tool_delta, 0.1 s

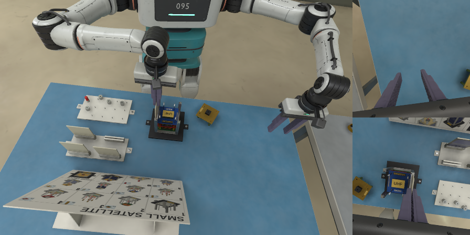R -26 575 409, 0 100 0, -100 0 8, 2. L 451 614 333, 0 100 0, -100 0 8, 52. Base. Camera 1603, 7 86 51, 100 -8 0

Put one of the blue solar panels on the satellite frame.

R500500531500500500498 L500500500
